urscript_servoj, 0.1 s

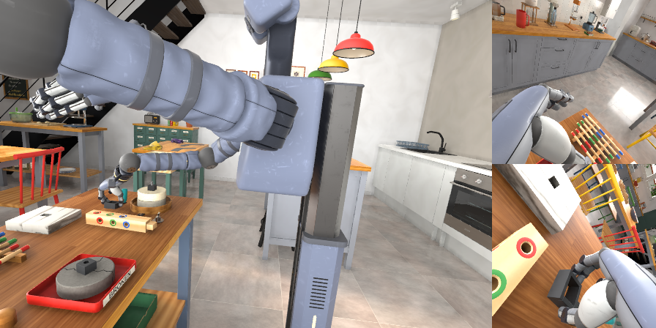R joints 49 25 -58 75 13 -73 38, 663 -220 44, 1 -35 -94, 100 1 0, 40, tips 15 18 124, 24 73 125, 7 73 125, -10 40 60, -21 39 54. L joints 106 50 -81 143 -127 115 -15, 471 193 431, 75 -30 -59, -37 -93 0, 96, tips 15 12 123, 21 -106 124, 4 -106 125, -13 -107 122, -28 -104 102. Torso joints 714. Base. Camera 54 682 436, 9 -98 -19, -99 -10 8
servoj([0.8551, 0.4418, -1.0131, 1.3160, 0.2338, -1.2764, 0.6608]) # right
rq_move(148) # right
set_thumb([0.015, 0.018, 0.124]) # right
set_index([0.024, 0.073, 0.125]) # right
set_middle([0.007, 0.073, 0.125]) # right
set_ring([-0.010, 0.040, 0.060]) # right
set_little([-0.021, 0.039, 0.054]) # right
servoj([1.8575, 0.8789, -1.4051, 2.5037, -2.2190, 2.0107, -0.2564]) # left
rq_move(0) # left
set_thumb([0.015, 0.012, 0.123]) # left
set_index([0.021, -0.106, 0.124]) # left
set_middle([0.004, -0.106, 0.125]) # left
set_ring([-0.013, -0.107, 0.122]) # left
set_little([-0.028, -0.104, 0.102]) # left
set_torso([0.714])
set_base([0.000, 0.000, 0.0000])

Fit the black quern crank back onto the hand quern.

servoj([0.8810, 0.5065, -1.0059, 1.4414, 0.2766, -1.3613, 0.6551]) # right
rq_move(188) # right
set_thumb([0.016, 0.042, 0.118]) # right
set_index([0.022, 0.059, 0.122]) # right
set_middle([0.006, 0.062, 0.121]) # right
set_ring([-0.010, 0.041, 0.057]) # right
set_little([-0.021, 0.040, 0.052]) # right
servoj([1.8573, 0.8771, -1.4054, 2.5063, -2.2188, 2.0136, -0.2531]) # left
set_base([0.000, 0.000, 0.0003])
